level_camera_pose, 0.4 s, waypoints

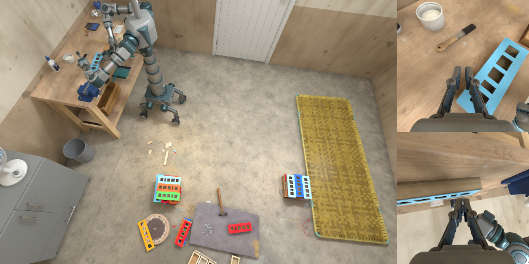R -929 1401 1388, -79 55 -26, 21 -15 -97, 2. L -1063 1401 1379, -40 69 60, 83 0 55, 10. Base. Camera 2316, 0 90 43, 100 0 0
R268850597421555474521485403002 L234850595460569560583500555010 B500500500

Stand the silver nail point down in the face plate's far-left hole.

R266850594413534464535490407003 L234851595460569560583500555010
